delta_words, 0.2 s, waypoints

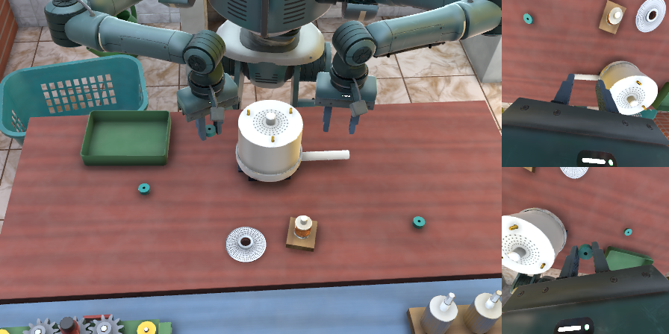R -76 861 786, 0 100 0, -88 0 -48, 25. L 188 833 775, 1 100 -1, -99 1 11, 41. Base. Camera 1053, 1 78 62, 100 -1 0

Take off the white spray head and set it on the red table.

R left 34 down 31 near 1 cw 10 close 8 L left 46 down 3 away 23 tipaway 0
